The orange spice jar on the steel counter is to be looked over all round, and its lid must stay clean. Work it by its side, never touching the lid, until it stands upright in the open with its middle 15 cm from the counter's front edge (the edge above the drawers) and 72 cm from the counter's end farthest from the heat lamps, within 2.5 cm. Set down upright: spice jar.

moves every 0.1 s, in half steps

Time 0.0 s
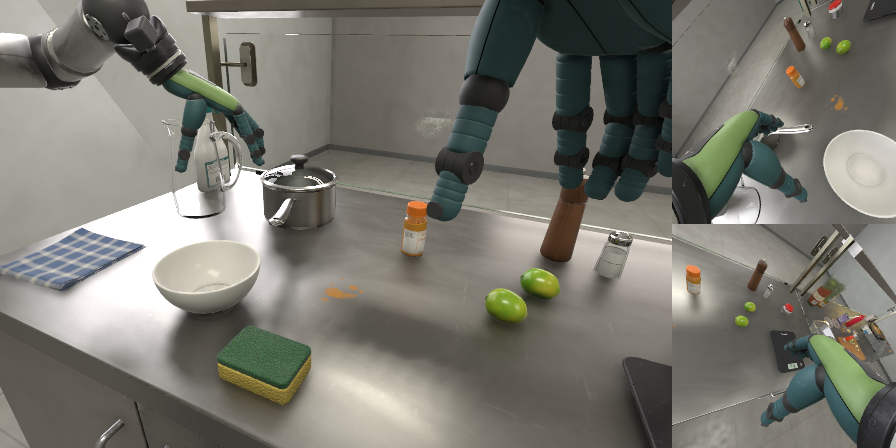C524 R527517302500600500588500548096t515488623i521606624m504606625r487607622l472604602e485509217 L455541389499600499412499453096t515512623i521394624m504394625r487393622l472396602e369508432

Lr500501500
L513500510497496497500t500496501i500505501m500505500r500505500l500503502
L533500524492492490500r500505500
L554502539486488486500t500496501m500505500r500504500l500503502
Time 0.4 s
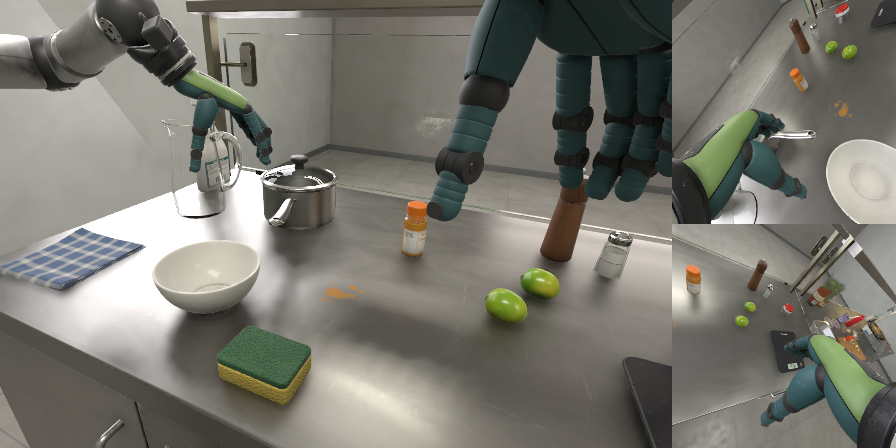C524 R527517302500600500588500548096t515488623i521606624m504606625r487607622l472604602e485509217 L460541392504600495414501450095t515508624i521399625m504398625r488398622l472398604e369508432

L572504551482484481500t500494501i500502500m500500501
L580508556479480478500t500499500i500501500m500501500
L582508556479480478500
L581508554479480478500i500499500
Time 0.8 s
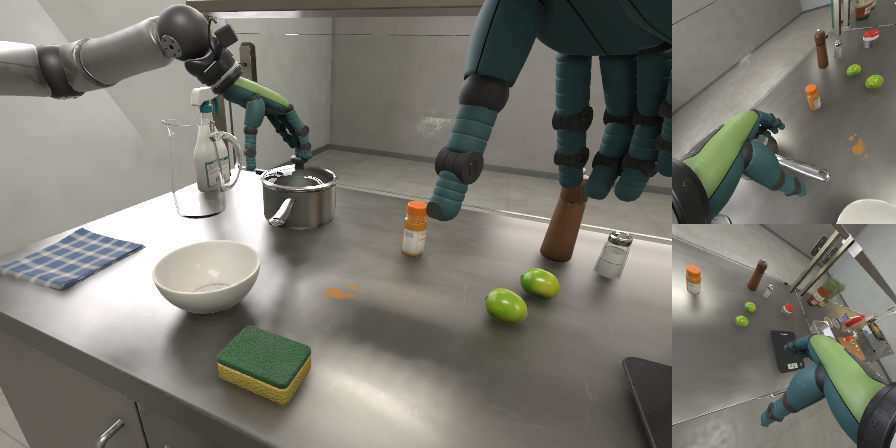C524 R527517302500600500588500548096t515488623i521606624m504606625r487607622l472604602e485509217 L478542404520596481422504438091t515506624i521401625m504400625r488399622l472399604e371512432

L583512553480480476500e526514494
L584516551480480476500
L587518545480480478500
L587522541479480478500
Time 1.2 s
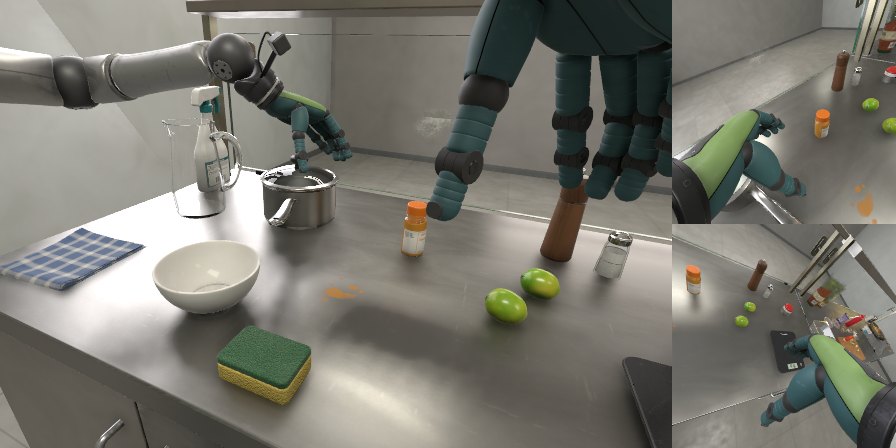C524 R527517302500600500588500548096t515488623i521606624m504606625r487607622l472604602e485509217 L497545414538588471433505426092t515507624i521400625m504400625r488399622l472399604e378516430

L589526536478480476500
L588532528480480476500
L589540519480478478500e558536473
L578544508481480479500
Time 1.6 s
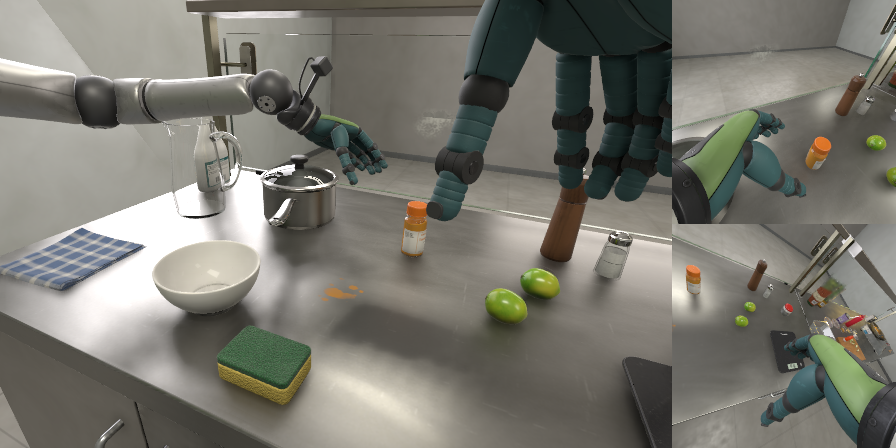C524 R527517302500600500588500548096t515488623i521606624m504606625r487607622l472604602e485509217 L517553419556575465445502416092t515507624i521400625m504400625r488399622l472399604e390524425

L563540497484484482500
L546536491489490487500
L531524490495494493500
L514514492
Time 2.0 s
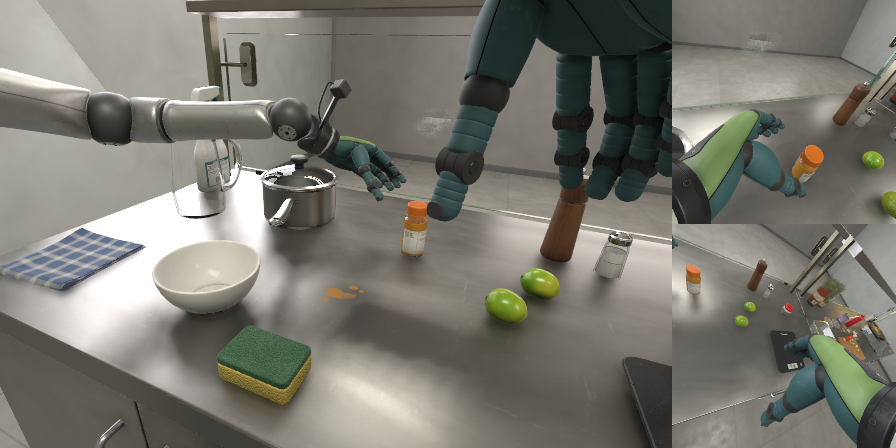C524 R527517302500600500588500548096t515488623i521606624m504606625r487607622l472604602e485509217 L526559417564568464451500413092t515507624i521400625m504400625r488399622l472399604e397530420

L505504496
hold
hold
L514522492t500496500i500504500m500503500r500503500l500502501
L530544484t500490500i500509500m500509500r500509500l501507503
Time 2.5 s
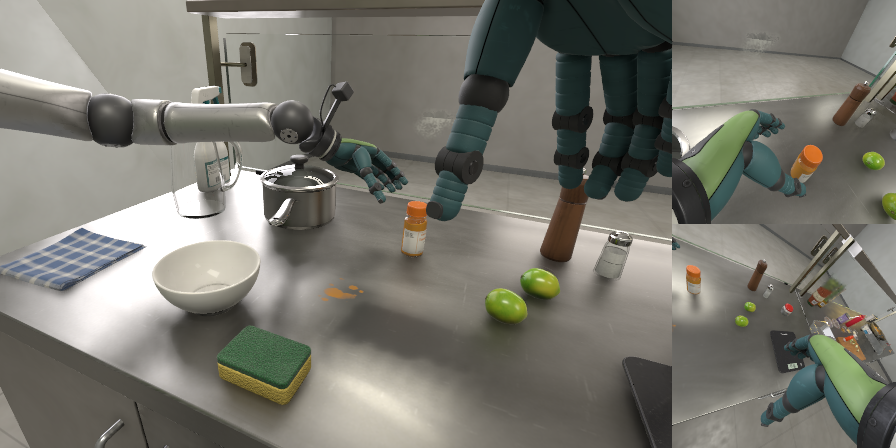C524 R526517302500600500588500548096t515488623i521606624m504606625r487607622l472604602e485509217 L527561417564568464451500413090t515506624i521401625m504400625r488400622l472400605e399531419

L538556476t500488500i500512500m500512500r500512500l501509504
L536556477t500496500i500501500m500501500r500506500l500506502
L531550481t500491500i500504500m500502500r500505500l500505502e532516472
L526540485t500499500i500499500
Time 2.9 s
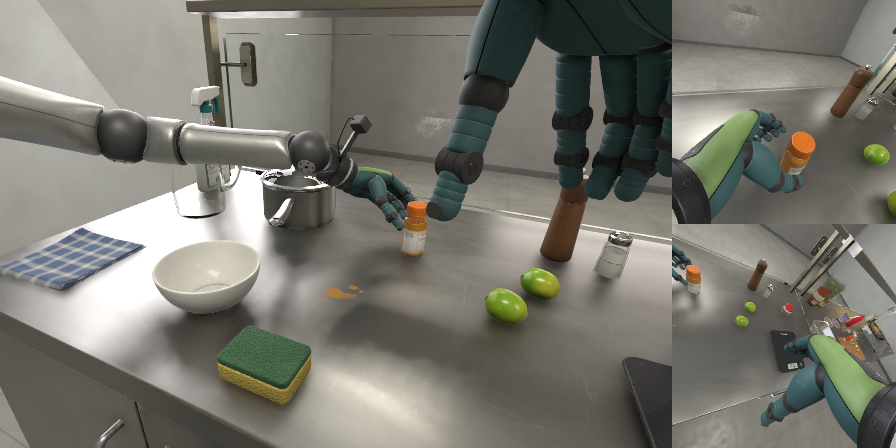C524 R527517302500600500588500548096t515488623i521606624m504606625r487607622l472604602e485509217 L535573412564568464451500413073t515496624i521409626m504407625r488410622l473410609e407536412

L518524491t500494500i500504500m500503500
L509516494t500501500i500501500
L504506499t500498500
Lt500502500i500501500m500503500
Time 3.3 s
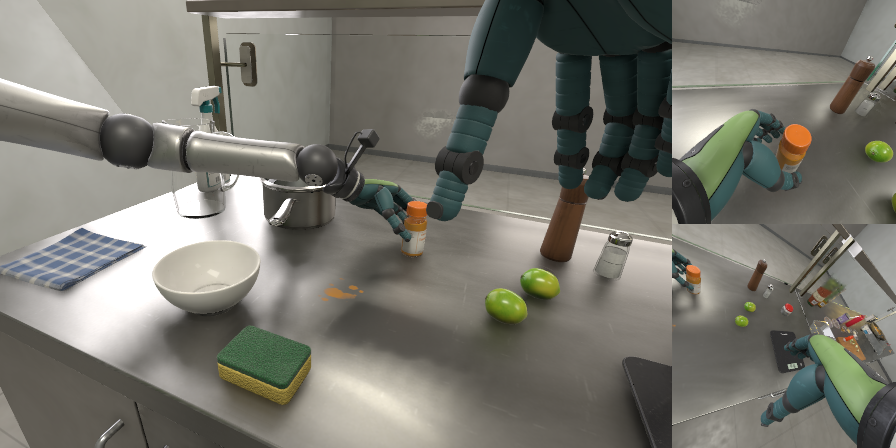C524 R527517302500600500588500548096t515488623i521606624m504606625r487607622l472604602e485509217 L537577410564568464451500413066t515492624i521411626m504410625r488412622l473411609e410538409

hold
L500500500m500502500
Lt500497500i500502500m500502500r500503500l500501500
L502500499t500495500i500504500m500505500r500505500l500503500
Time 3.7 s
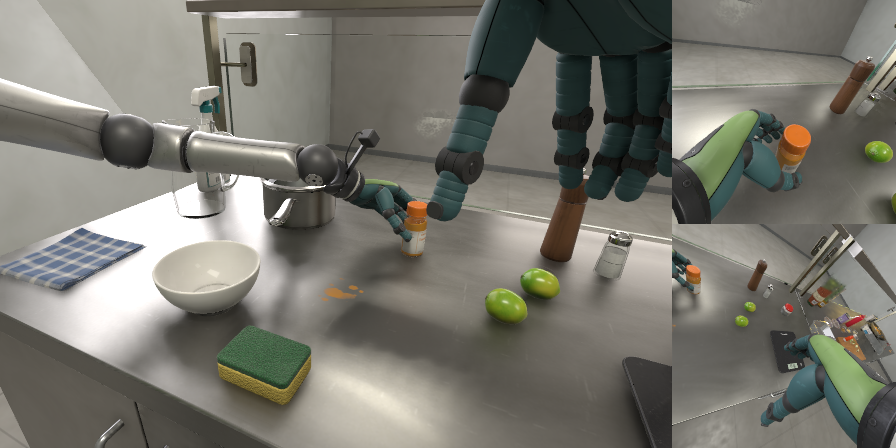C524 R527517302500600500588500548096t515488623i521606624m504606625r487607622l472604602e485509217 L537577410564568464451500413064t515492624i521413626m504413625r488414622l473413610e410538409

L505500496500502500500i500504500r500505500l500503500
Lt500496500i500504500m500505500r500505500l499500499
Lt499496500i500505500m500505500r500505500l499498498
Lt499496500i500505500m500505500r500505500
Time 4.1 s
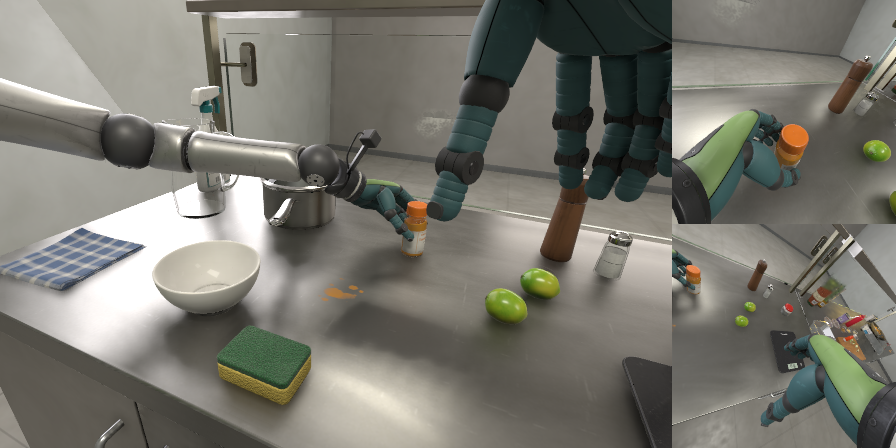C524 R527517302500600500588500548096t515488623i521606624m504606625r487607622l472604602e485509217 L538577410564568464450500413052t515487624i521419626m504420625r488420622l473416610e410538409

Lt500496500i500505500m500505500r500505500l499493498
Lt500496500i500505500m500505500r500505500
Lt500496500i500505500m500505500r500505500
Lt500496500i500505500m500505500r500505500
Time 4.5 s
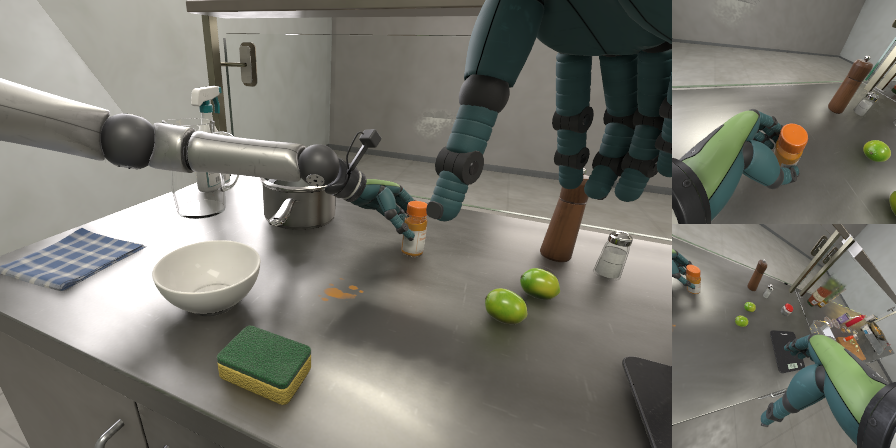C524 R527517302500600500588500548096t515488623i521606624m504606625r487607622l472604602e485509217 L538577410564568464450500413041t515482625i521425626m504426625r488426622l472409609e410538409

Lt500496500i500506500m500505500r500505500
Lt500501500i500506500m500502500r500505500
Li500503500m500500499r500505500
Lt500494499i500502499m500502499l501501500
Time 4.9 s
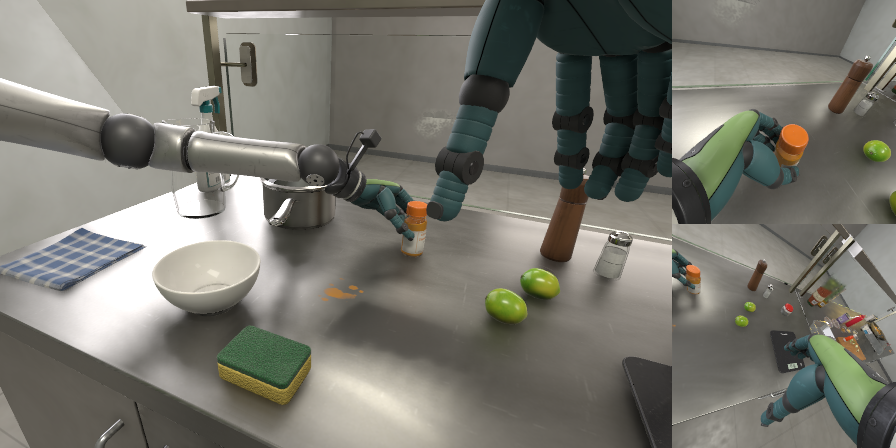C524 R527517302500600500588500548096t515488623i521606624m504606625r487607622l472604602e485509217 L538577410564568464450500413040t515484625i521429626m504428625r488433622l472409609e410537409

Lt501487498i500503499m500503499
Lt501484497i500505498m500504499l500501500
Lt501486498i500506499l500502500
L500498500i500507499m500505499r500501500
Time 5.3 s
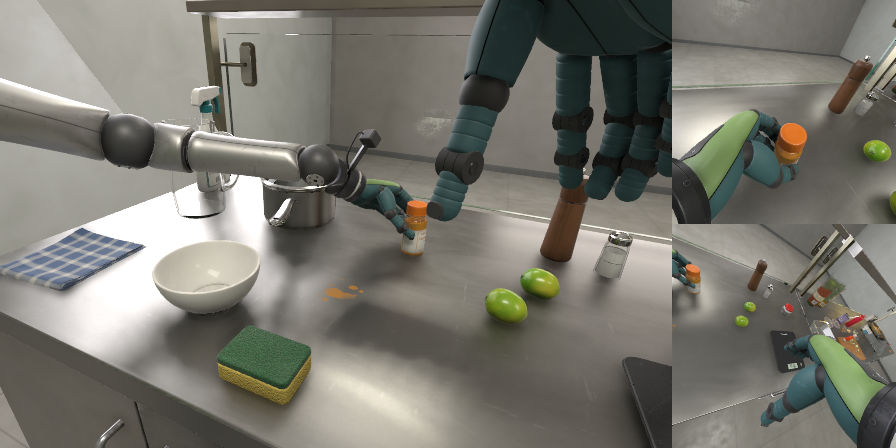C524 R527517302500600500588500548096t515488623i521606624m504606625r487607622l472604602e485509217 L538577410563568464451500413036t515480624i521428625m504428625r488434622l473412609e410538409

L499486496t501488498
L496472489l500501500
L491468465
L484474438r500502499l500501500
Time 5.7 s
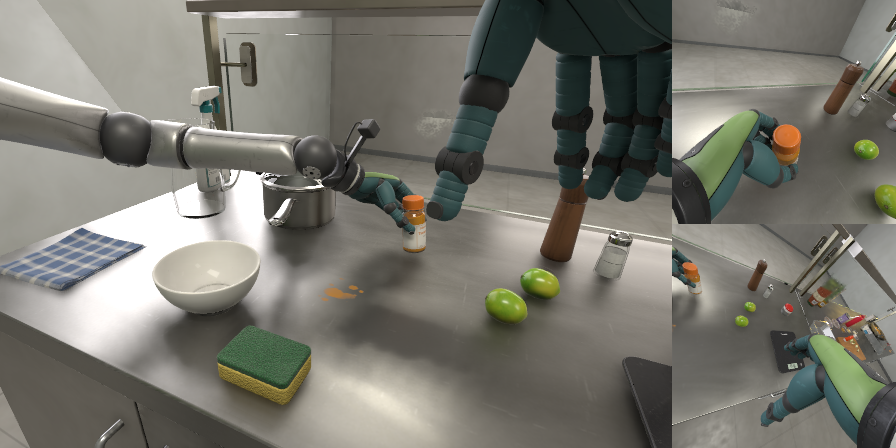C524 R527517302500600500588500548096t515488623i521606624m504606625r487607622l472604602e485509217 L536572405563568464451500413036t515480624i521430625m504428625r488434622l473413609e409537410

L477482414e491512499
L474488403e494516496
L473494399m500506498l500501500e500520489
L472498397e504522483
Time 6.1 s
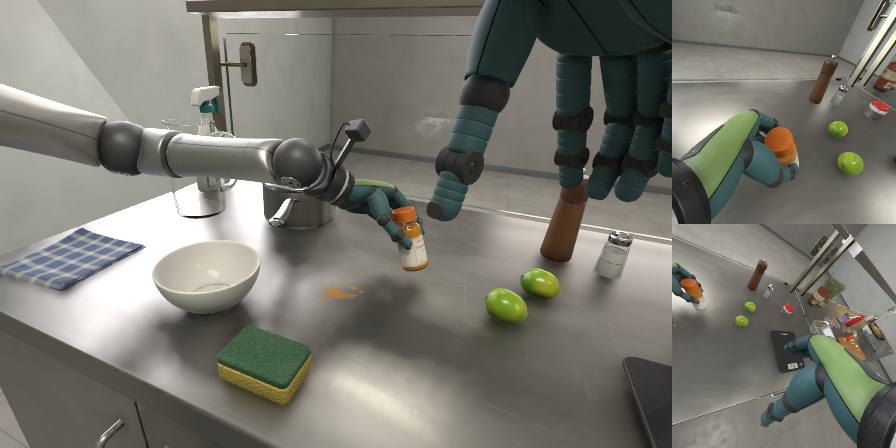C524 R527517302500600500588500548096t515488623i521606624m504606625r487607622l472604602e485509217 L531570384564568464451500413035t515479624i521430625m504428625r488436621l473415609e408541409

L472500395500500500500e509522479
L472500397e514522475
L472502397r500500501l500501500e516524470
L473502399e519524467
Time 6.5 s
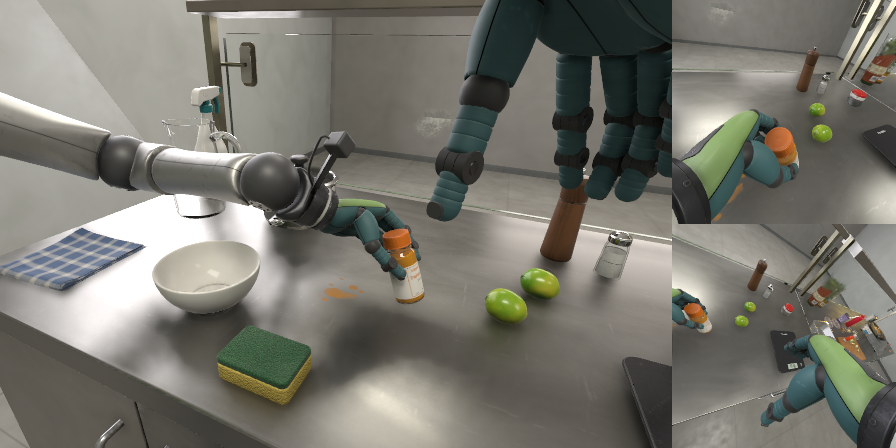C524 R527517302500600500588500548096t515488623i521606624m504606625r487607622l472604602e485509217 L524570361564568464451500413035t515479624i521431625m504428625r488435621l473416609e410546404

L474504396e523524461
L476506400e524522458
L477512414e519522460
L482518434t500489498l500501500e515520466
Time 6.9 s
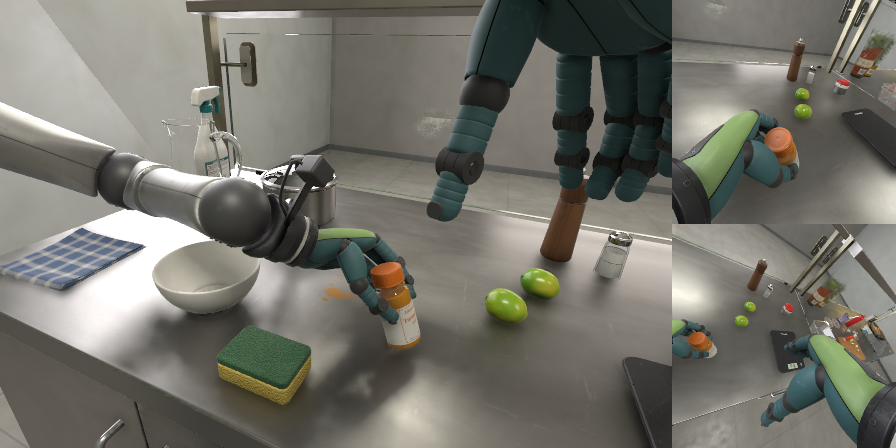C524 R527517302500600500588500548096t515488623i521606624m504606625r487607622l472604602e485509217 L519571341564568464451500413035t515479624i521431625m504428625r488435622l473416609e415551395

L489520461500500500500e506516478
L495520483e500510489
L499514496
hold
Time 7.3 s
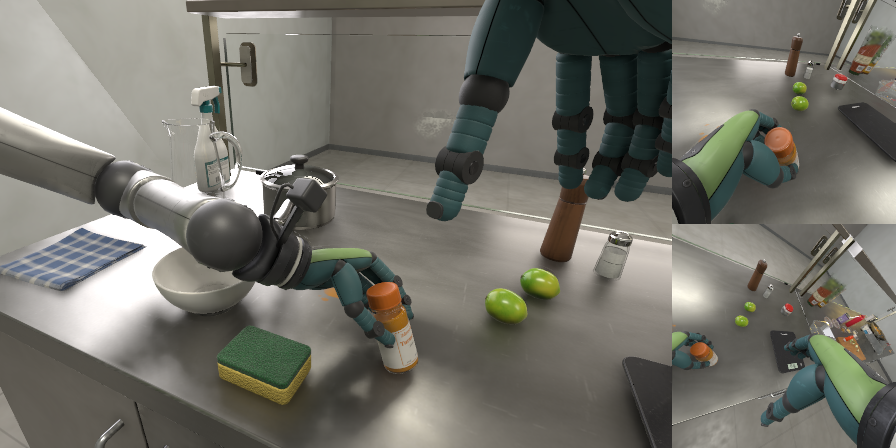C524 R527517302500600500588500548096t515488623i521606624m504606625r487607622l472604602e485509217 L518575337564568464451500413035t515479624i521431625m504428625r488435622l473417609e415553392

hold
hold
L500498500502500506500
L502496499504500511500
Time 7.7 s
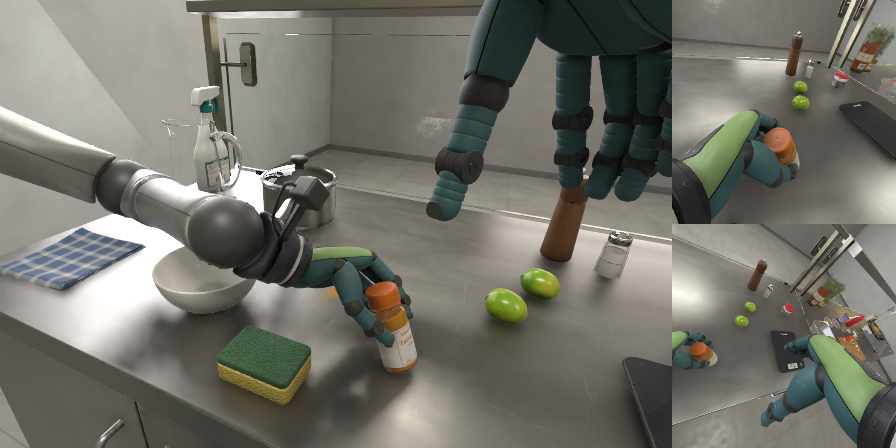C524 R527517302500600500588500548096t515488623i521606624m504606625r487607622l472604602e485509217 L518575338562570465451500413035t515479624i521431625m504428625r488435622l473417609e416553392

L505492496509500518500
L506490498513500523500
L507490497514500525500
L507490497513500523500
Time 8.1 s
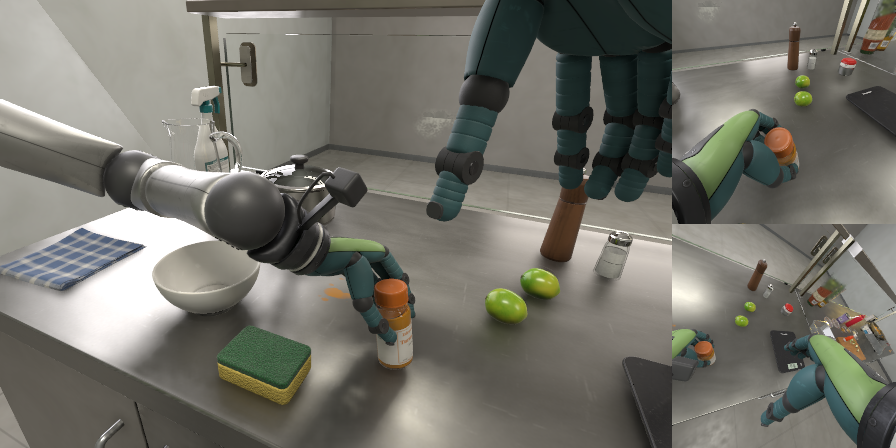C524 R527517302500600500588500548096t515488623i521606624m504606625r487607622l472604602e485509217 L519574337549582472451500413035t515479624i521431625m504428625r488435622l473417609e422548389

L509494494513500521500
L507496497510500520500
L506496498508500514500
L504498499506500509500
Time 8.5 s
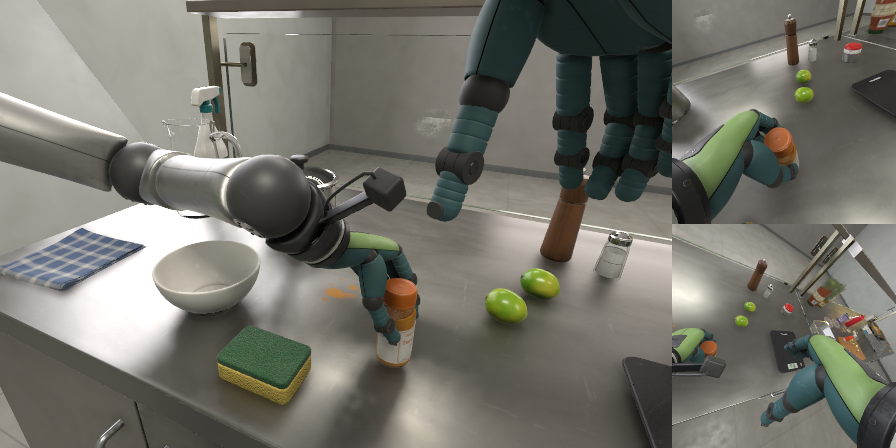C524 R527517302500600500588500548096t515488623i521606624m504606625r487607622l472604602e485509217 L520573337539590478451500413035t515479624i521431625m504428625r488435622l473417609e428544384

hold
L500500500501498502500
hold
L500498500500500500500
L500500500
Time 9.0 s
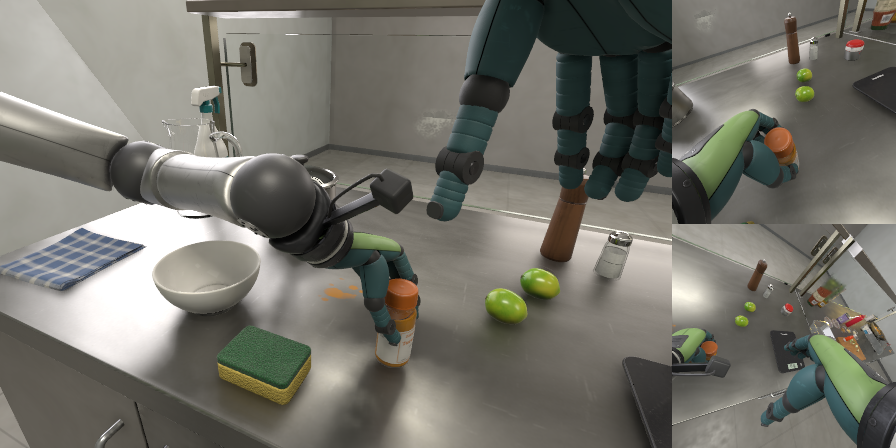C524 R527517302500600500588500548096t515488623i521606624m504606625r487607622l472604602e485509217 L520573337537590479451500413035t515479624i521431625m504428625r488435622l473417609e429543383

L500504500
L502508499502500499500t499489498i499505499m501507498l500501500e501498502
L502510499e501498502
L500508500
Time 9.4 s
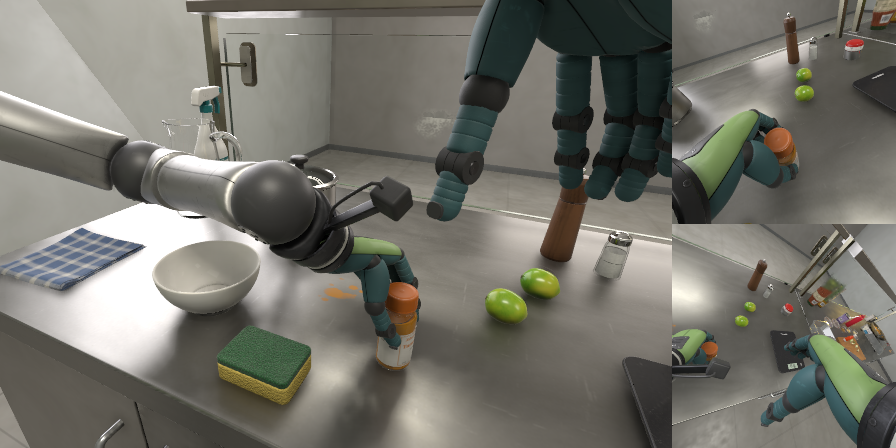C524 R527517302500600500588500548096t515488623i521606624m504606625r487607622l472604602e485509217 L520575337538590480451501413035t515479624i521431625m504428625r488435622l473418609e429543383

L500506500
L500504500
L500506500
L500500500
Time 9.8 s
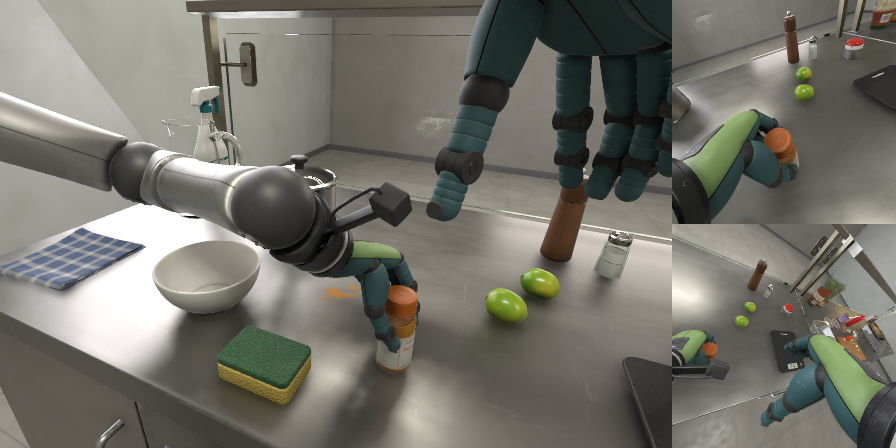C524 R527517302500600500588500548096t515488623i521606624m504606625r487607622l472604602e485509217 L520576337538590479451501413035t514480624i521431625m504428625r488435622l473418609e429544383

hold
hold
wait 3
L498500501t501490498i500504499m500506498l500501500
Lt500495499i500502499m500503499
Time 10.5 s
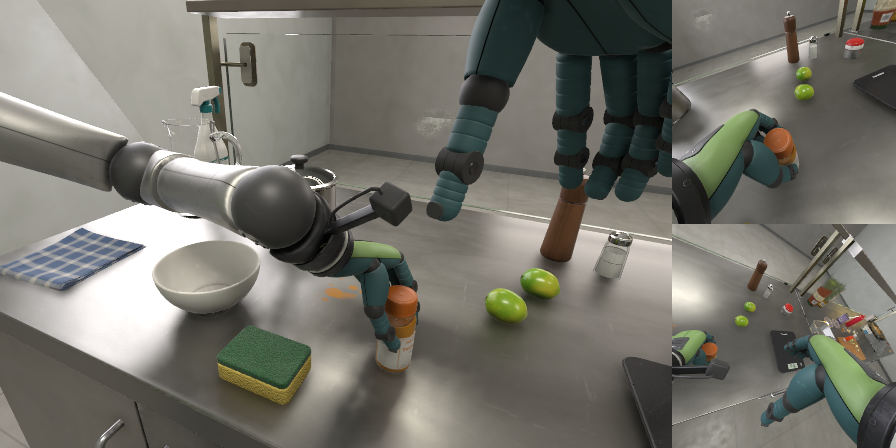C524 R527517302500600500588500548096t515488623i521606624m504606625r487607622l472604602e485509217 L520576337538590480451501413035t515480624i521431625m504428625r488435622l473418609e429544383

L499500503t500501500i500499500m500499500l500499500
Lr500499500l500498500
Lt500501500i500498500m500498500r500497500l500497500
L498500501t500502500i500497500m500498500r500496500l500497500
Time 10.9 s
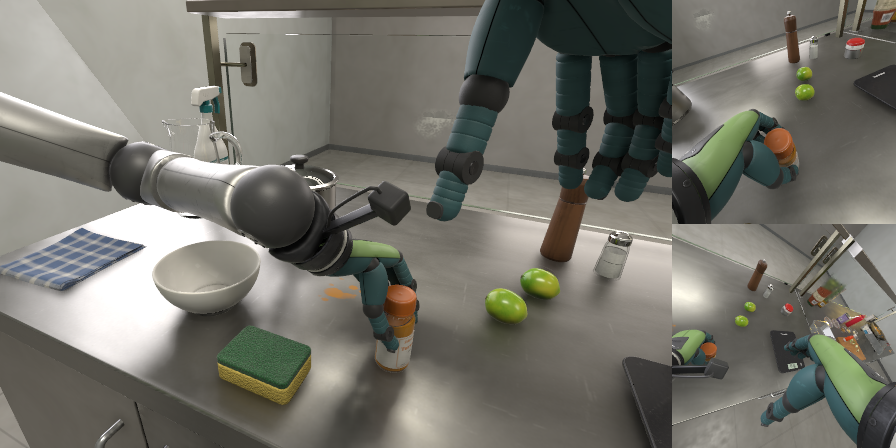C524 R527517302500600500588500548096t515488623i521606624m504606625r487607622l472604602e485509217 L520576337538590480451501413038t515482624i521429625m504427625r488434622l472417609e428544383

L489500504t500504500i500496500m500496500r500495500l500496500
L480498510t500509500i500489500m500491500r500486500l500493499
L467494520t500513500i500485500m500486500r500485500l500490497
L453490527t500516500i500482500m500484500r500480500l500488496
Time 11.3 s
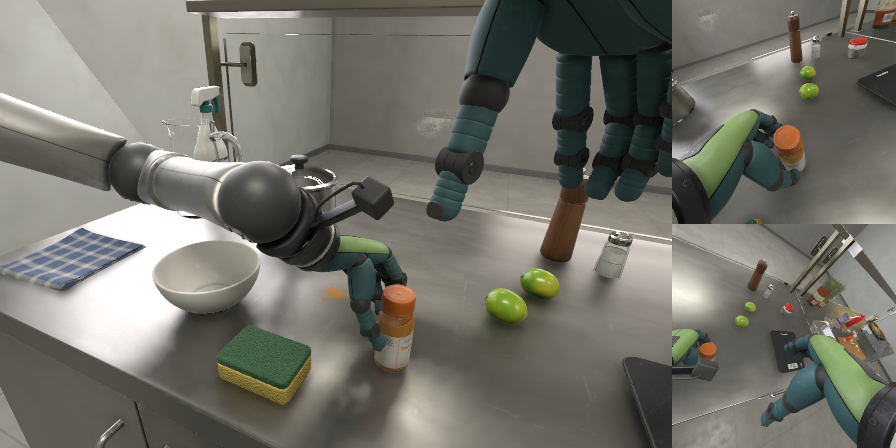C524 R527517302500600500588500548096t515488623i521606624m504606625r487607622l472604602e485509217 L516575339538590480451501413057t514490624i521418625m504417625r488421622l472408608e426545387

L440476532t500517500i500486500m500483500r500483500l500488494
L434458535t501517499i500483500m500483500r500482499l500491496e465490553
L445434528i500487499m500487500r500484499e477476546
L461420520l500499500e494468533
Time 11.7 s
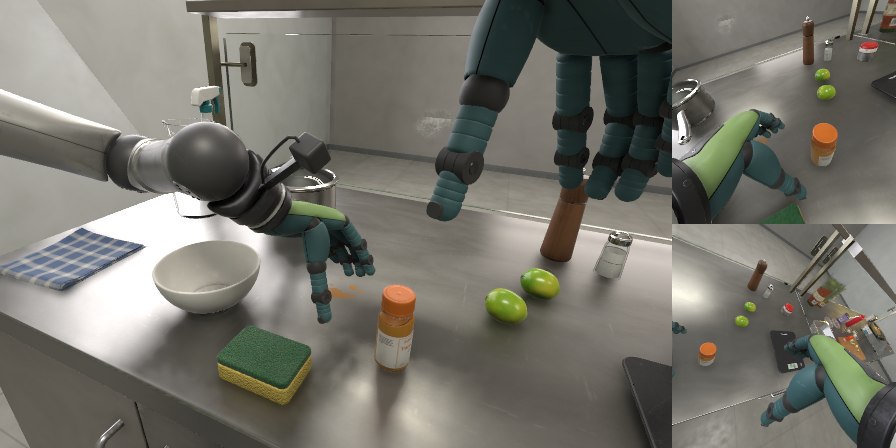C524 R527517302500600500588500548096t515488623i521606624m504606625r487607622l472604602e485509217 L503566346538590479451501413096t515511623i521397625m504396626r487398622l472396602e419543397

L478426511l500499500e506470515
L491442506e511474506
L498468501
Ll500499500
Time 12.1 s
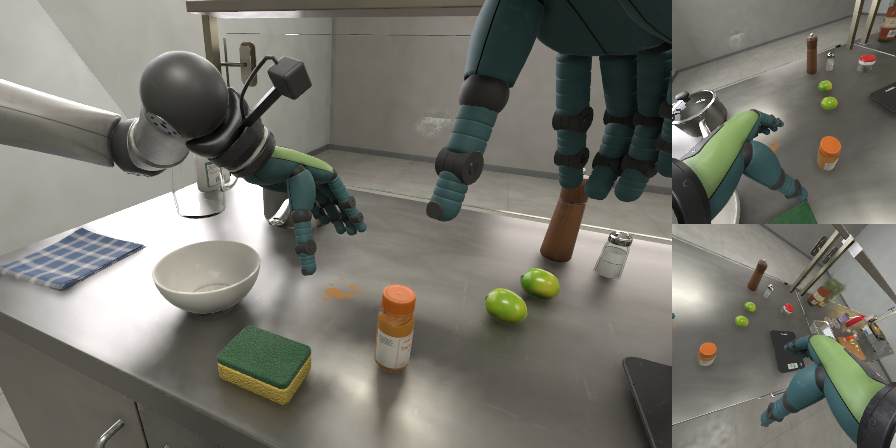C524 R527517302500600500588500548096t515488623i521606624m504606625r487607622l472604602e485509217 L500553348538590479451501413096t515512623i521394624m504394626r487393621l472396603e420538400

hold
hold
hold
hold
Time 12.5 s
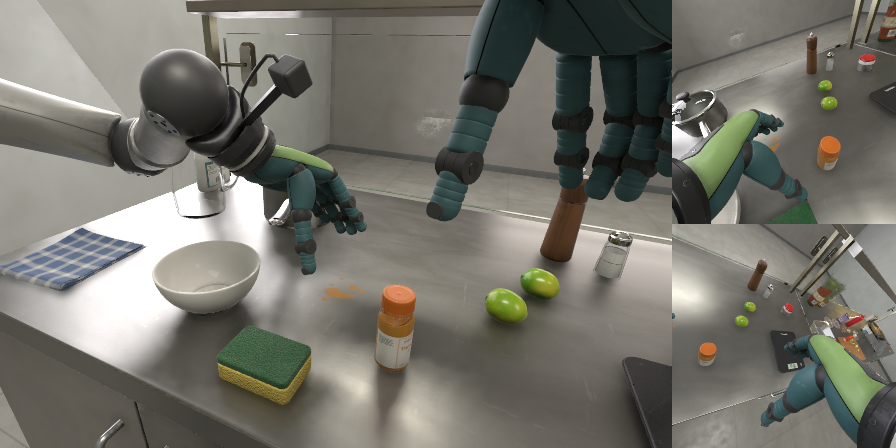C524 R527517302500600500588500548096t515488623i521606624m504606625r487607622l472604602e485509217 L500553348538590480451501413096t515512623i521394624m504394626r487393621l472396602e420538399

hold
hold
hold
hold
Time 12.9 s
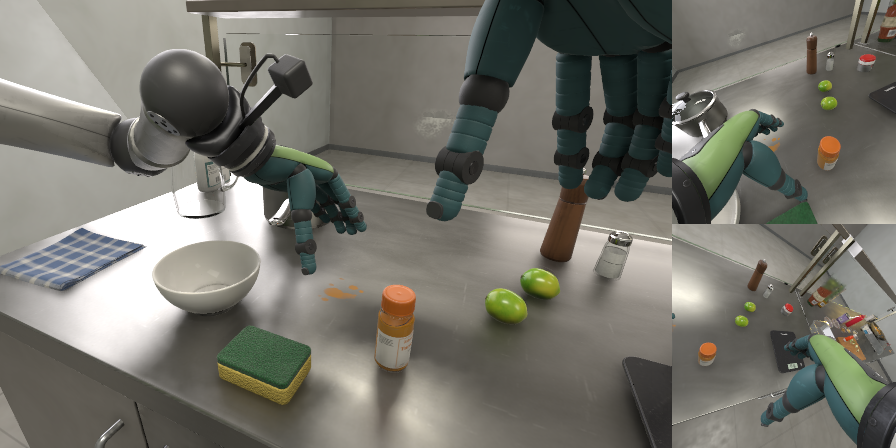C524 R527517302500600500588500548096t515488623i521606624m504606625r487607622l472604602e485509217 L500553348538590480451501413096t515512623i521394624m504394626r487393621l472395602e420538399

hold
hold
hold
hold
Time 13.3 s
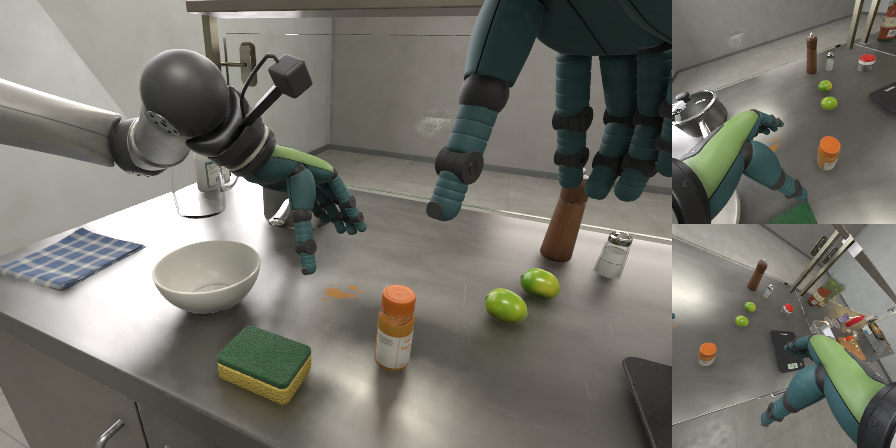C524 R527517302500600500588500548096t515488623i521606624m504606625r487607622l472604602e485509217 L500553348538590480451501413096t515512623i521394624m504394626r487393621l472395602e420538399

done
